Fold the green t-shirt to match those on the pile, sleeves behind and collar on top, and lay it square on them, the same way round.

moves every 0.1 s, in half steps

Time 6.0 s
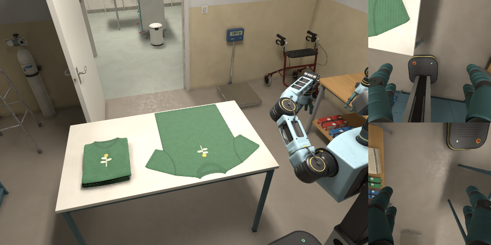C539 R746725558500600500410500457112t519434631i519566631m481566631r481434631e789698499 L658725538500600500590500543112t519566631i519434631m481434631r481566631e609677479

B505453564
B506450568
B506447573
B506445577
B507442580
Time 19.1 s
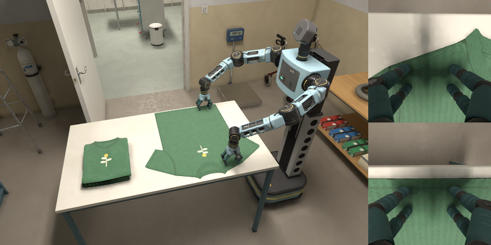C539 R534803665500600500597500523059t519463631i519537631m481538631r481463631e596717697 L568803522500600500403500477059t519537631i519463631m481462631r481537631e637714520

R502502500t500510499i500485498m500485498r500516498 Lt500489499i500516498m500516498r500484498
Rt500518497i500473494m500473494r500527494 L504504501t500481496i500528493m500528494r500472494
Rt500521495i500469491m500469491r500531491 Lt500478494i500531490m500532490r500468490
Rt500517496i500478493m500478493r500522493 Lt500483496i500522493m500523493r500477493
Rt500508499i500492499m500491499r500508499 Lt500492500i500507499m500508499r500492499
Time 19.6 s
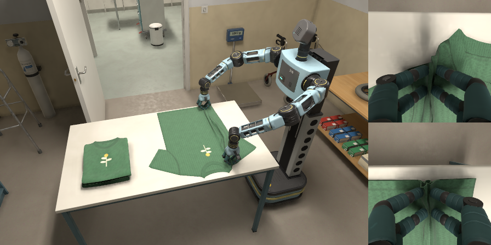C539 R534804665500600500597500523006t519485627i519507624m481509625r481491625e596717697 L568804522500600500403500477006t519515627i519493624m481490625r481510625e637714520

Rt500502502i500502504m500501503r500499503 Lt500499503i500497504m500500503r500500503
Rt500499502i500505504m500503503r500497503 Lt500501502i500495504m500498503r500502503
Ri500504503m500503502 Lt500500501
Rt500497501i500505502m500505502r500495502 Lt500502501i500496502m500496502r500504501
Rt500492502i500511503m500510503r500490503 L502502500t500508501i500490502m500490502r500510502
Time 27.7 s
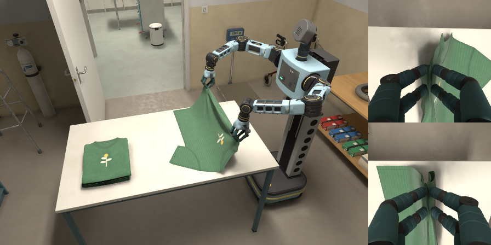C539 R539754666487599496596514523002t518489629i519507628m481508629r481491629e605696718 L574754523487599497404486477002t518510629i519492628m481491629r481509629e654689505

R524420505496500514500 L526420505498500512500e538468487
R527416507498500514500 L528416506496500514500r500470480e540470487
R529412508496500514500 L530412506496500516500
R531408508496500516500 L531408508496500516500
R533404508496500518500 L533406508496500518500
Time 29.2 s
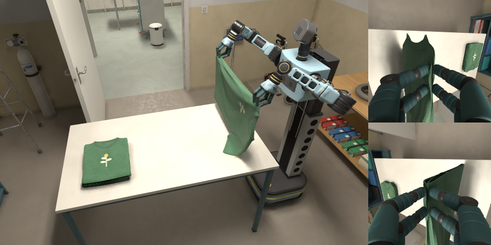C539 R561697672449585487583553520002t518489629i519506628m481508629r481491629e624688734 L595697528449585487417448480002t518511629i519493628m481492628r481510630e682680497

R549418512495500520500 L547418510495502520500
R547424512495500520500 L547424512495502520500
R545430510495500520500 L545430512495500520500
R541436509496500518500 L543436510496500518500
R539442509496500516500 L541440509496500518500
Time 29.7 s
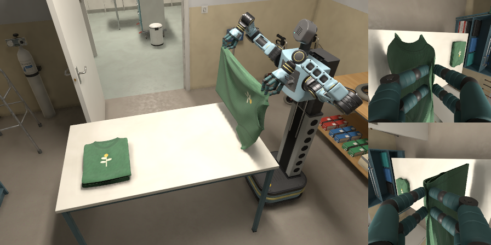C539 R569682674438577485575564518001t518489629i519506627m481507628r481491629e628687736 L604682530438577485425436482002t518511629i519493627m481492628r481510630e689679497

R537446511496500516500 L537446509496500516500
R533454508496500514500 L533452508496500514500
R529460508497500512500 L527460507497500512500
R526468505497500510500 L524468505497500510500
R520474505 L520476505
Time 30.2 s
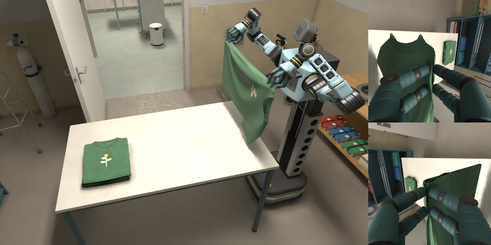C539 R575674675431571483569571517001t518489629i519506627m481507628r481491629e631687737 L609674532431571483431429484002t518511630i519493627m481493628r481510630e691679497

R516480504499500506500 L516482502499500506500
L510488501
hold
L504496501
R502498500
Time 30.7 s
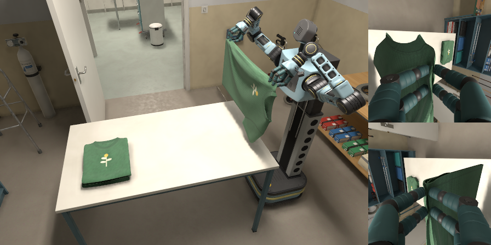C539 R576672676430569483567572517001t518489629i519506627m481507628r481491629e631686738 L611672532430569483433428484002t518511630i519493627m481493628r481510630e692679497

hold
hold
hold
hold
hold
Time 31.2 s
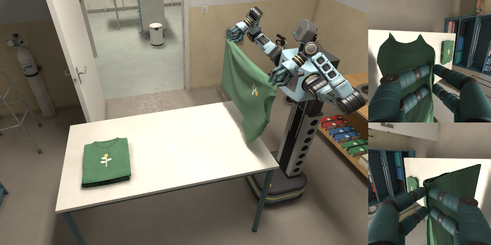C539 R576672675430569483567572517001t518489629i519506627m481507628r481491629e631686737 L611672532430569483433428484002t518511630i519493627m481493628r481510630e692679497

hold
hold
hold
hold
hold
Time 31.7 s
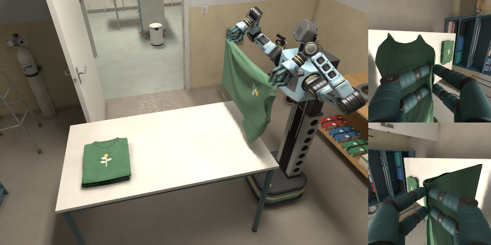C539 R576672675430569483568572517001t518489629i519506627m481507628r481491629e631686737 L611672532430569483433428484002t518511630i519493627m481493628r481510630e692679497

hold
hold
hold
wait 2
B496500500
B485500500
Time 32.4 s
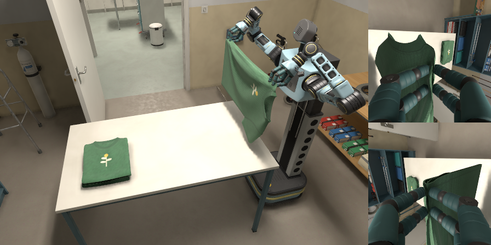C539 R576672675430570483568572517001t518489629i519506627m481507628r481491629e631686738 L611672532430569483433428484002t518511630i519493627m481493628r481510630e693679498

B469500500
B455500500
B446500500
B443500500
B446500500
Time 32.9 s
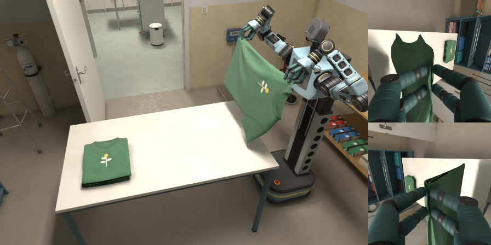C539 R600671682430569483567572516001t518489629i519506627m481507628r481491629e654686743 L635671538430569483433428484002t518511630i519493627m481493628r481510630e715679503

B455500501
B469500501
B485500500
hold
hold
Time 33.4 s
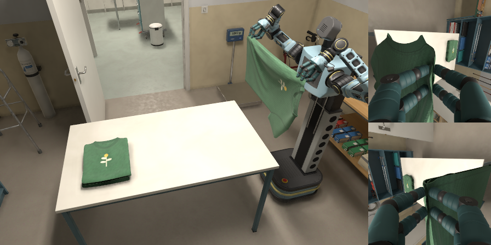C539 R614671685430569483567572517001t518489629i519506627m481507628r481491629e667686747 L648671541430569483433428484002t518511630i519493627m481493628r481510630e728679507

hold
hold
hold
hold
hold
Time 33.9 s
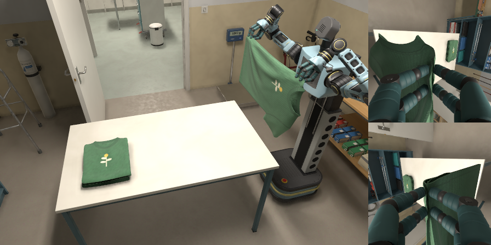C539 R613671685430569483567572517001t518489629i519506627m481507628r481491629e667686747 L647672541430569483433428484002t518511630i519493627m481493628r481510630e728679507

hold
hold
hold
hold
hold
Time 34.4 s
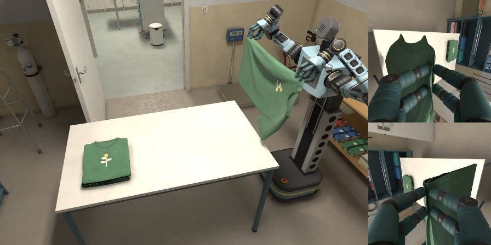C539 R612672685430570483568572517001t518489629i519506627m481507628r481491629e667686747 L647672541430569483433428484002t518511630i519493627m481493628r481510630e728679507

hold
hold
hold
hold
hold
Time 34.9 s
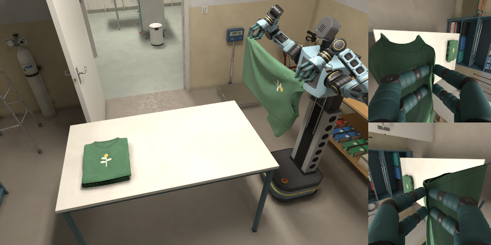C539 R612672685430570483568572517001t518489629i519506627m481507628r481491629e667686747 L647672541430569483433428484002t518511630i519493627m481493628r481510630e728679507

hold
hold
hold
hold
hold
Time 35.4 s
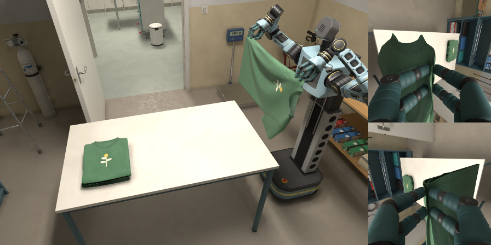C539 R612672685430569483567572517001t518489629i519506627m481507628r481491629e667686747 L647672541430569483433428484002t518511630i519493627m481493628r481510630e728679507

hold
hold
hold
hold
hold
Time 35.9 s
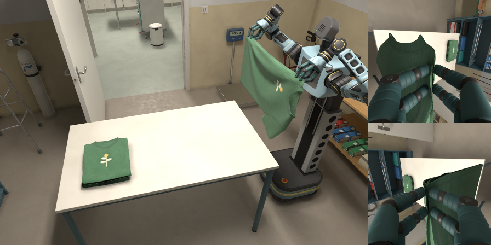C539 R612672685430569483567572517001t518489629i519506627m481507628r481491629e667686747 L647672541430569483433428484002t518511630i519493627m481493628r481510630e728679507

hold
hold
hold
hold
hold
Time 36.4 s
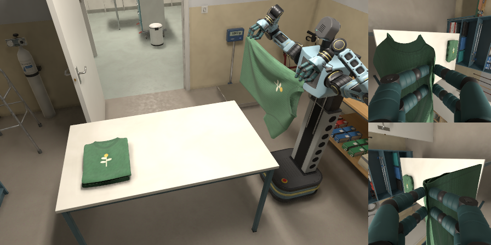C539 R612672685430569483567572517001t518489629i519506627m481507628r481491629e667686747 L647672541430569483433428484002t518511630i519493627m481493628r481510630e728679507

hold
hold
hold
hold
hold
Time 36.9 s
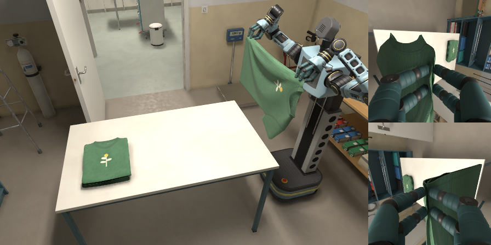C539 R612672685430569483567572517001t518489629i519506627m481507628r481491629e667686747 L647672541430569483433428484002t518511630i519493627m481493628r481510630e728679507

hold
hold
hold
hold
hold
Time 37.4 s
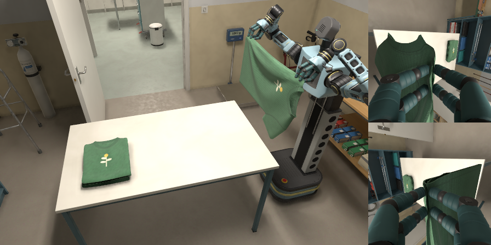C539 R612672685430569483567572517001t518489629i519506627m481507628r481491629e667686747 L647672541430569483433428484002t518511630i519493627m481493628r481510630e728679507

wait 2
R502500500 L502500500
R504506501500500498500 L504506501500500498500
R508512501 L508512501
R512520502501500494500 L512520502501500496500
R514526504501500494500 L514526502501500494500
R516532504503500492500 L514532502503500492500
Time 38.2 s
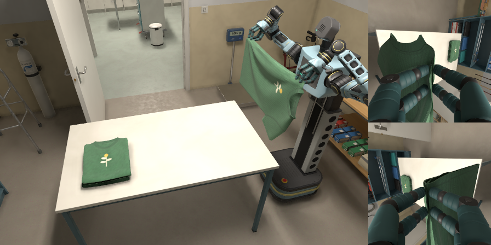C539 R613675685432571483569570517001t518489629i519506627m481507628r481491629e668687747 L648675541431571483431429483002t518511630i519493627m481493628r481510630e729681506

R516538504503500490500 L516538502503500490500
R516544502503500488500 L516544502503500488500
R516548502504500486500 L516550502502500486500
R516554502504500486500 L516554502502500486500
R516558502504500486500 L514560504504500484500
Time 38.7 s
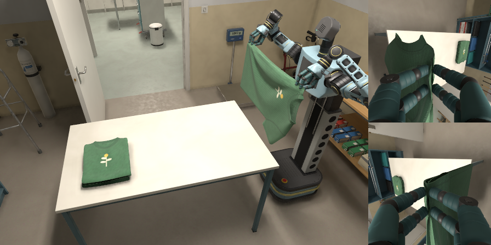C539 R616684685438577485575564519001t518489629i519506627m481507628r481491629e670691749 L651684541437577485426436482002t518511630i519493627m481493628r481510630e730684505

R512564503502500484500 L512564502504500484500
R508570503504500484500 L508570501504500484500
R502574502504500482500 L504574501504500482500
R498578500504500482500 L498578500504500482500
R494582497505500480500 L494582499504500482500
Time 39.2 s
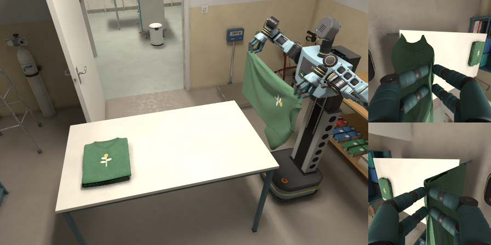C539 R617699685447584487581555520001t518489629i519506627m481508629r481491629e673695751 L652699542447584487419445480002t518511629i519493628m481492628r481510630e731689504

R490586497505500480500 L490586497505500480500
R486590496505500480500 L486590496505500480500
R482594496505500480500 L483594494505500480500
R478596495505500480500 L479596493505500480500
R474596495504500482500i500473482 L477596493505500480500
